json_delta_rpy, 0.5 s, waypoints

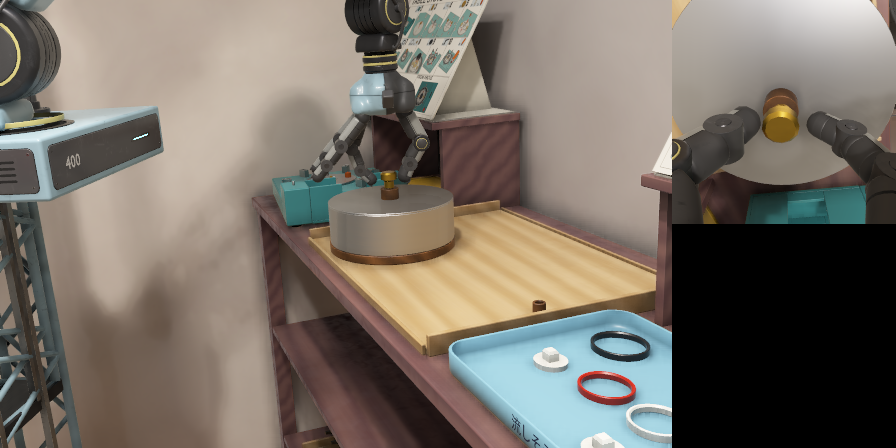R 536 346 147, 1 0 -100, -98 -17 -1, 37, tips 0 -31 176, 30 122 160, 0 29 178, -30 125 156. Camera 700 -925 402, -20 95 -26, 98 18 -7

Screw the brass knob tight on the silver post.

{"arm": {"position": {"x": 0.6, "y": 0.1, "z": -0.1}, "rotation": {"roll": -0.2, "pitch": 0.0, "yaw": 38.8}, "grip": 0.14, "thumb": {"thumb_x": 0.0, "thumb_y": 7.3, "thumb_z": 0.0}, "index": {"index_x": 0.0, "index_y": 2.8, "index_z": -2.0}, "middle": {"middle_x": 0.0, "middle_y": -6.5, "middle_z": 0.0}, "ring": {"ring_x": 0.0, "ring_y": 0.6, "ring_z": -0.4}}}
